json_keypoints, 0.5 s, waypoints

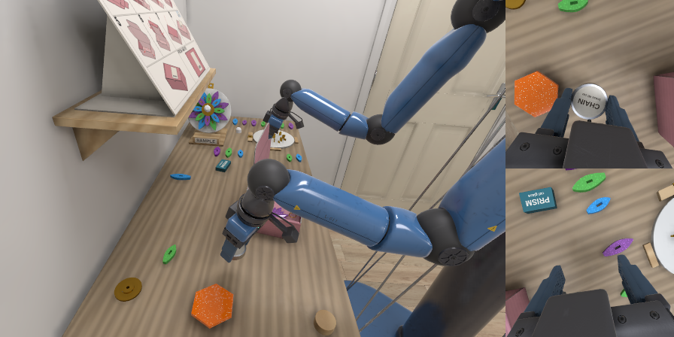R 571 -348 111, 30 -8 -95, -7 -100 6, 81. L 556 200 97, 26 -11 -96, -40 -92 0, 52. Base. Camera 466 617 576, 13 -84 -53, -98 -20 7
{"right": {"points": [534.1, -338.8, 225.4, 574.4, -298.0, 108.5, 566.9, -398.3, 114.4]}, "left": {"points": [524.3, 212.6, 212.4, 541.3, 166.7, 97.2, 569.9, 232.5, 97.5]}, "base": [0.0, 0.0, 0.000]}

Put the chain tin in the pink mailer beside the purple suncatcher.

{"right": {"points": [632.7, -299.1, 193.1, 685.4, -249.9, 82.9, 677.4, -358.0, 84.1]}, "left": {"points": [454.5, 119.7, 218.0, 465.9, 73.6, 102.9, 500.4, 130.9, 102.8]}, "base": [-0.2, -0.2, 0.000]}
